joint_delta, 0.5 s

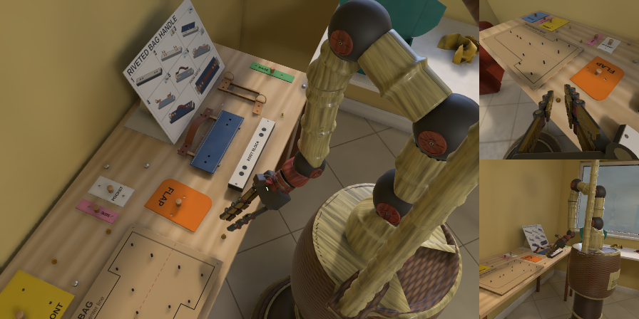R joints 0 2 60 122 116 49 -6, 346 186 82, 28 67 -69, 92 -39 0, 24. Torso joints 265. Base. Camera -32 624 1172, 38 -45 -81, -69 -72 7

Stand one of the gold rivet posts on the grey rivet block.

R439508509477550485508500 B500500500
